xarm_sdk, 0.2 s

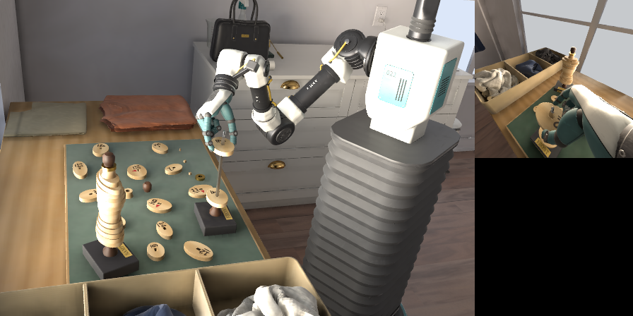R 550 -221 258, 6 50 -86, 99 -14 -1, 36, tips 15 13 124, 15 82 126, 7 45 63, -10 42 56, -22 41 51. Base. Camera 1396 510 822, -69 -55 -47, -67 74 11
arm.set_servo_cartesian([549.7, -221.1, 258.2, -179.3, -30.5, 81.5])
arm.set_gripper_position(316)
arm.move_thumb(14.9, 12.5, 124.4)
arm.move_index(15.3, 81.8, 125.6)
arm.move_middle(6.5, 44.6, 62.8)
arm.move_ring(-10.4, 42.3, 56.2)
arm.move_little(-21.8, 41.4, 51.2)
base.move(0.0, 0.0, 0.0)

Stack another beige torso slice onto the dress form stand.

arm.set_servo_cartesian([549.0, -220.9, 210.0, -179.4, -30.5, 81.5])
arm.set_gripper_position(182)
arm.move_thumb(17.1, 38.8, 119.4)
arm.move_index(17.7, 54.8, 120.5)
arm.move_middle(6.5, 44.6, 62.7)
arm.move_ring(-10.2, 42.2, 56.2)
arm.move_little(-21.1, 40.6, 51.9)
base.move(0.1, 0.0, 0.0)
